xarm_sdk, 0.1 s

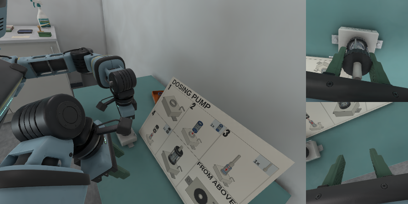R 497 -235 167, 47 2 -88, 4 -100 0, 50. L 549 -18 78, 2 0 -100, -6 100 0, 43. Base. Camera 477 -435 515, 33 73 -60, 93 -35 9
right.set_servo_cartesian([496.5, -235.4, 167.3, -179.8, -28.2, 2.0])
right.set_gripper_position(385)
left.set_servo_cartesian([548.8, -18.0, 77.8, -179.8, 0.9, -176.4])
left.set_gripper_position(333)
base.move(0.0, 0.0, 0.0)

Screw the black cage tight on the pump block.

right.set_servo_cartesian([496.2, -235.4, 167.5, -179.8, -28.2, 2.0])
left.set_servo_cartesian([546.9, -18.0, 77.9, -180.8, 0.2, -202.9])
left.set_gripper_position(256)
base.move(-0.1, 0.0, 0.0)
